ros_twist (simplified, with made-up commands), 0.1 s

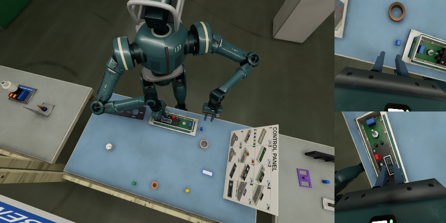R 332 -70 922, 23 29 -93, 81 -59 1, 18. L 409 206 907, 30 -14 -94, -43 -90 0, 30. Base. Camera 698 -118 1873, -39 7 -92, 23 97 -2

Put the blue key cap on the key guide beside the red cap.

right_twist: {linear: {x: 0.037, y: -0.232, z: 0.008}, angular: {x: -0.03, y: 0.05, z: -0.52}}
right_gripper: {position: 0.018}
left_twist: {linear: {x: 0.041, y: -0.099, z: -0.023}, angular: {x: 0.00, y: 0.00, z: 0.00}}
left_gripper: {position: 0.030}
cmd_vel: {linear: {x: 0.000, y: 0.000}, angular: {z: 0.00}}
